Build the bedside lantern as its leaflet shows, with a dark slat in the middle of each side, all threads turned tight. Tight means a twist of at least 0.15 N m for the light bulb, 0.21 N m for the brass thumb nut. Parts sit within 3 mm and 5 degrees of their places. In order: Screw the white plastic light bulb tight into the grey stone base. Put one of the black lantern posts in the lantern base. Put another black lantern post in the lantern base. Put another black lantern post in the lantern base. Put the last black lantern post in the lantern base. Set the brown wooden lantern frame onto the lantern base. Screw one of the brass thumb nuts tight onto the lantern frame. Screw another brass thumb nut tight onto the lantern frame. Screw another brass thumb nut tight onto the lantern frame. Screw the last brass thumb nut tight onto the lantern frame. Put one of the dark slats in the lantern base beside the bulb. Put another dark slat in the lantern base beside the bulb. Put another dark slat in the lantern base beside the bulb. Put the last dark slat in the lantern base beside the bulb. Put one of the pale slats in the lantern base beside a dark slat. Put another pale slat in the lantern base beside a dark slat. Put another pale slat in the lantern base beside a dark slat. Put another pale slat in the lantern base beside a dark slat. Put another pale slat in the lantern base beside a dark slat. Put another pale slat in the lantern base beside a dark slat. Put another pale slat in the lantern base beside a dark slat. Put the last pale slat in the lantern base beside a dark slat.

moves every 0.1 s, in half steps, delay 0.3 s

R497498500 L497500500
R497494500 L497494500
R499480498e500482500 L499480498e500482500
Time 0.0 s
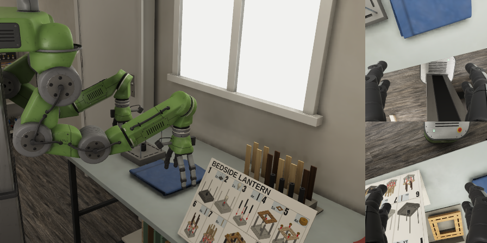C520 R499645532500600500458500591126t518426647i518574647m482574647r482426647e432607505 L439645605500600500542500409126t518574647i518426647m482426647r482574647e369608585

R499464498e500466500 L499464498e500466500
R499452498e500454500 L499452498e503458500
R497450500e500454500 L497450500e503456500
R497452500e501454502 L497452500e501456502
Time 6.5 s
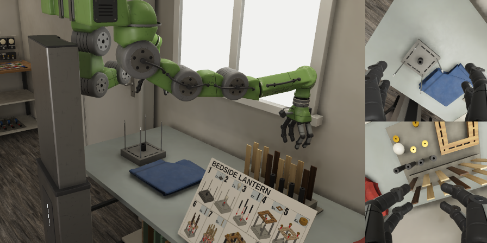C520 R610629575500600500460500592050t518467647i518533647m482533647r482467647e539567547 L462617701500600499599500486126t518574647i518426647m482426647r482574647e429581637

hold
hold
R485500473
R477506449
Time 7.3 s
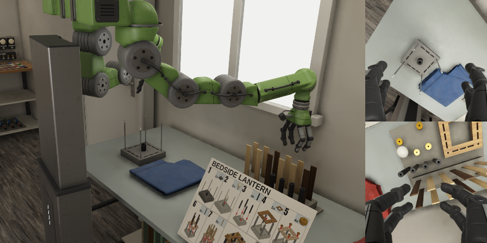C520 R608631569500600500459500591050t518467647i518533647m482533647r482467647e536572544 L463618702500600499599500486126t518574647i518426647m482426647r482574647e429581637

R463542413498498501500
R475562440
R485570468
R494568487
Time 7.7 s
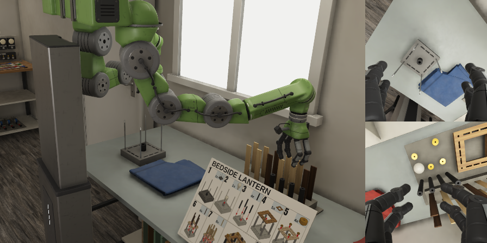C520 R599637544501600501458500591050t518467647i518533647m482533647r482467647e523588530 L463617701500600499599500486126t518574647i518426647m482426647r482574647e429581637

R497558497
R497544500
R496522498
hold
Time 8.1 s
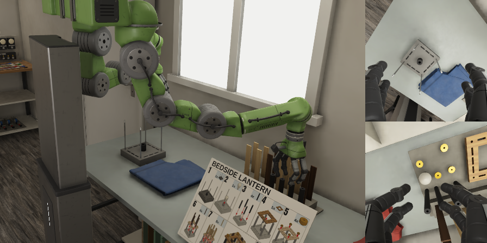C520 R597652540500600500458500591050t518467647i518533647m482533647r482467647e521595528 L463618702500600499599500486126t518574647i518426647m482426647r482574647e430581637

hold
hold
hold
hold
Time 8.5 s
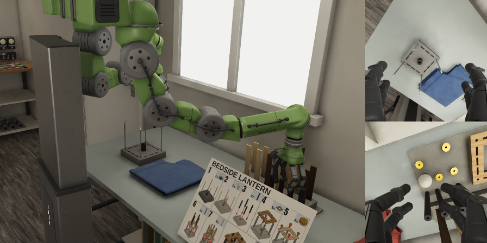C520 R597655540500600500458500591050t518467647i518533647m482533647r482467647e520596527 L463617701500600499599500486126t518574647i518426647m482426647r482574647e429581637

R500500500
R500498500
R500498500
hold
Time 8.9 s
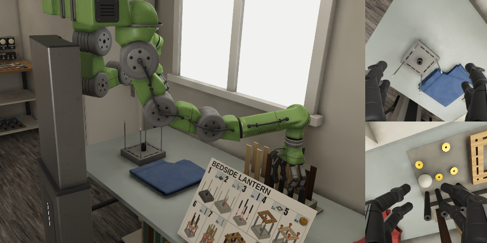C520 R597655540500600500458500591050t518467647i518533647m482533647r482467647e521596528 L463618701500600499599500486126t518574647i518426647m482426647r482574647e429581637

hold
R499522498
R502550499
R503570497
R502580496
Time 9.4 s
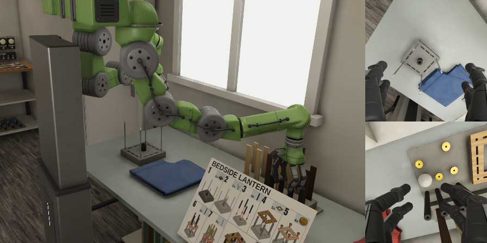C520 R597655540500600500458500591050t518467647i518533647m482533647r482467647e521596528 L463618701500600499599500486126t518574647i518426647m482426647r482574647e429581637

R500580497
R500572497
R499560498
R497546500
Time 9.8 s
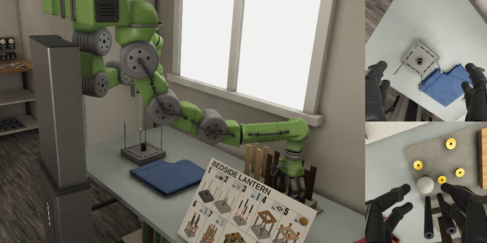C520 R598669540499600500458500591050t518467647i518533647m482533647r482467647e522598528 L463618701500600499599500486126t518574647i518426647m482426647r482574647e429581637

R497524500
hold
hold
Rt500503500i500497500m500497500r500503500
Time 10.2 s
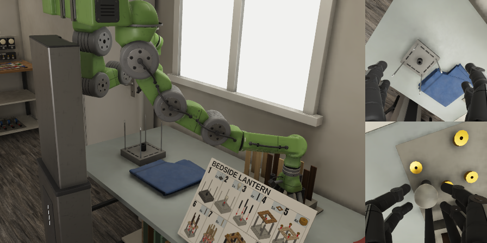C520 R598683540499600500458500591050t518467647i518533647m482533647r482467647e525599528 L463618701500600499599500486126t518574647i518426647m482426647r482574647e429581637

Rt500508500i500491500m500491500r500509500
Rt500512500i500488500m500488500r500512500
Rt500503499i500495499m500495499r500505499
Rt500508498i500488497m500488497r500512497
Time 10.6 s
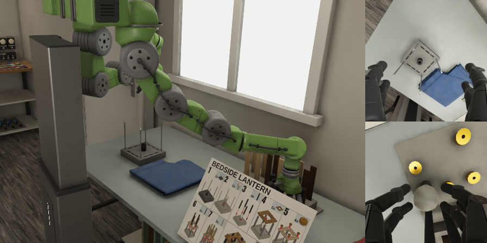C520 R598684540500600500458500591050t518467647i518532647m482532647r482468647e525599528 L463618701500600499599500486126t518574647i518426647m482426647r482574647e429581637

Rt500503500i500497500m500497500r500503500
Rt500505499i500493498m500493498r500507498
Rt500508498i500487496m500487496r500514496
R497494497t500509497i500486495m500486495r500514495
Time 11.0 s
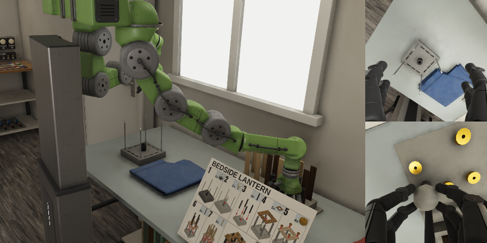C520 R598684540500600500458500591031t518476646i518522646m482523646r482477646e525599528 L463618701500600499599500486126t518574647i518426647m482426647r482574647e429581637

R499472498500498500500
R499446498i500488496m500488496
R497424500i500487496m500487496r500514495
R497412500t500510497i500485495m500485495r500516495
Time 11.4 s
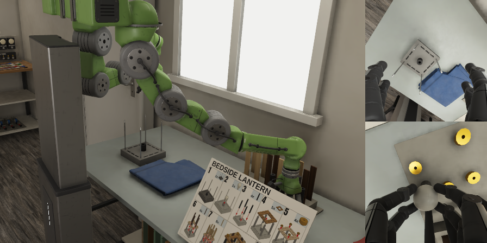C520 R598684540500600500458500591027t519478646i518520646m482521646r482479646e525599528 L463618701500600499599500486126t518574647i518426647m482426647r482574647e429581637

R497408500t500511496i500484494m500484494r500517494
R499406498t500512496i500483494m500483494r500518494
R499406498t499511496
R500406500
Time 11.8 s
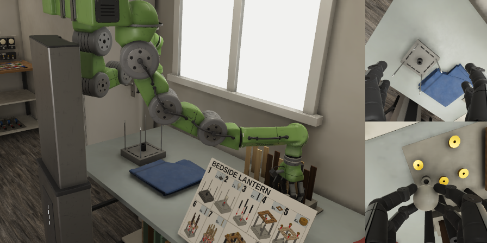C520 R598666540501600500457500590026t519479646i518520646m482520646r482479646e521598527 L463618701500600499599500486126t518574647i518426647m482426647r482574647e429581637

R499408498i500484494m500484494r500517494
R499412498
R497426500
R497444500t500510497i500485495m500485495
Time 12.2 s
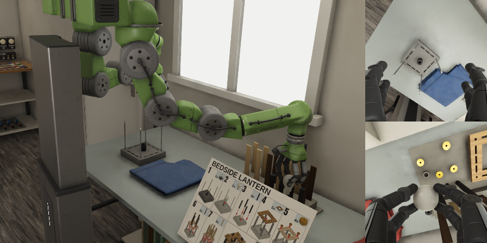C520 R598646540501600500457500590025t519479646i518520646m482520646r482479646e522592528 L463618701500600499599500486126t518574647i518426647m482426647r482574647e429581637

R497470500e507472502 Le503502503
R499488498t500506498i500490497m500490497r500511497
hold
hold
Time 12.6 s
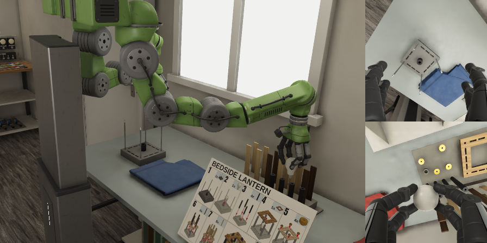C520 R598633540500600500457500590025t519479646i518520646m482520646r482479646e523586528 L463618701500600499599500486126t518574647i518426647m482426647r482574647e429581637

Rt499506498i500490497m500491497 B500500501
B500501507
B500502518
B499503531
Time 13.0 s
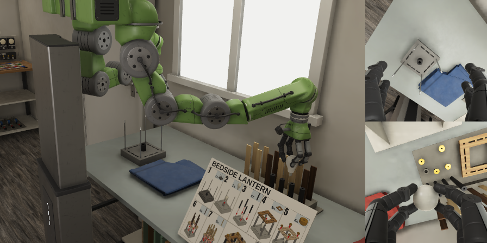C520 R598632540500600500457500590026t519479646i518520646m482520646r482479646e523585528 L463618701500600499599500486126t518574647i518426647m482426647r482574647e429581637

B499504543
Rm500490497 B498505553
B498506562
B498507568
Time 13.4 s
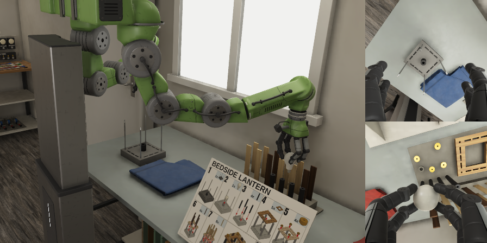C520 R598632549500600500452500588026t519479646i518520646m482521646r482479646e524585534 L455617703500600500600500491126t518574647i518426647m482426647r482574647e424581638

B498507573
B498507575
B498507576
B498507573
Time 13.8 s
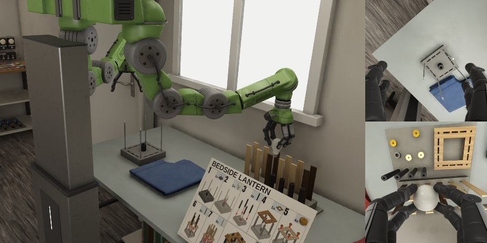C520 R592632588500600500435500576026t519479646i518520646m482521646r482479646e522585560 L419618709500600499599500512126t518574647i518426647m482426647r482574647e401581638

B498506568
B498506561
B498505552
B499504542
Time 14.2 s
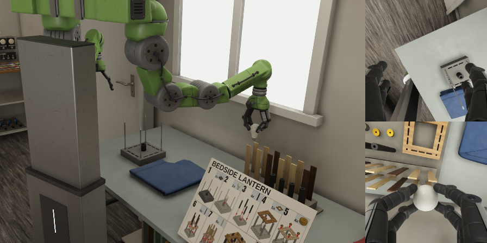C520 R578632623500600500421500562026t519479646i518520646m482521646r482479646e517585579 L385618707501600499595500531126t518574647i518426647m482426647r482574647e384581635

B499503530
B500502517
hold
hold
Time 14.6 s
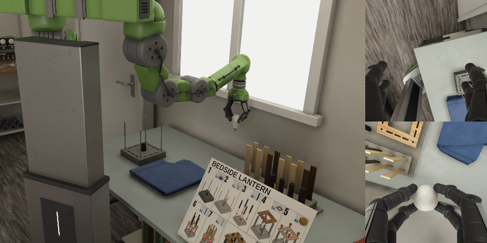C520 R562632649500600500412500548026t519479646i518520646m482521646r482479646e509585595 L358618701501600500589499546126t518574647i518426647m482426647r482574647e369581629

hold
hold
hold
hold
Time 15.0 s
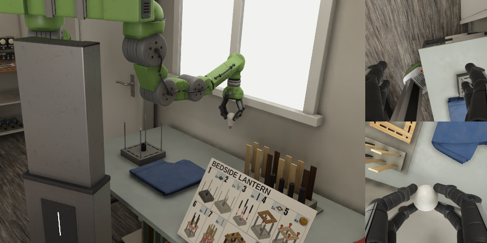C520 R559632654500600500411500545026t519479646i518520646m482521646r482479646e507585598 L353618699501600500587500549126t518574647i518426647m482426647r482574647e366581628

hold
hold
hold
R483498502500482500500
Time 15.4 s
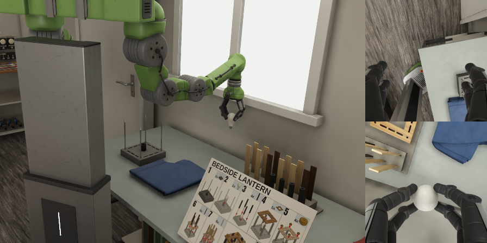C520 R559632653500600500411500545026t519479646i518520646m482521646r482479646e507585598 L353618699500600500587500549126t518574647i518426647m482426647r482574647e366581628

R464498507500462500500
R444498514500442500500
R431498517500430500500
R423498518500424500500t500507498i501489497m501489497r501513496
